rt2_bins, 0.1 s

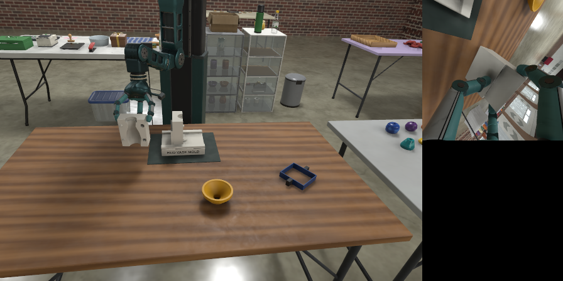R 442 -16 164, 74 17 -65, 64 11 76, 70, tips 0 -13 153, 50 29 153, -51 29 153. Base. Camera 1210 384 623, -83 -14 -54, -19 98 5

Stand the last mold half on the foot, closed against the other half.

0 126 147 131 129 128 112 160 128 128 128 128 128 128 128 128 128 128 128 128
